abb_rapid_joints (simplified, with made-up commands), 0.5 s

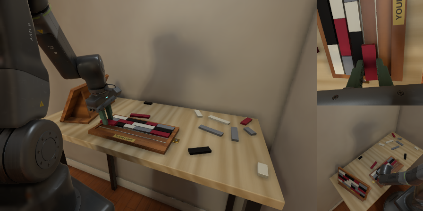R joints -34 19 121 -9 30 124, 380 115 47, 18 3 -98, -98 -12 -18, 23. Torso joints 408. Base. Camera -20 -363 342, 80 47 -37, 51 -86 0
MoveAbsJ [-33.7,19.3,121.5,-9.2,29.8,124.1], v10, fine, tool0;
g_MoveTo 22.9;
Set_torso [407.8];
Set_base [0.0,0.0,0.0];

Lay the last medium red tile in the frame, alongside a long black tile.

MoveAbsJ [-33.7,21.3,122.3,-10.1,27.1,125.1], v30, fine, tool0;
g_MoveTo 13.9;
Set_base [0.0,0.1,0.0];
